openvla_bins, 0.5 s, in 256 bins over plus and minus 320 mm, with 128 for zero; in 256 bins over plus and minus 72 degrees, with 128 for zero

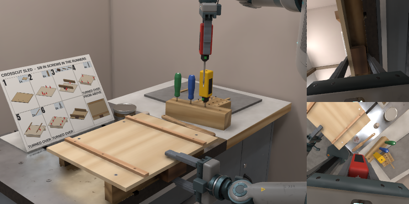R 187 -188 1426, 0 94 33, 2 -33 94, 42. L 51 195 1231, -74 -22 64, -1 95 32, 70. Base. Camera 624, 1 -95 -32

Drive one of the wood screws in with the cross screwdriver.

116 163 88 128 128 128 63 128 128 128 128 128 128 139 128 128 128
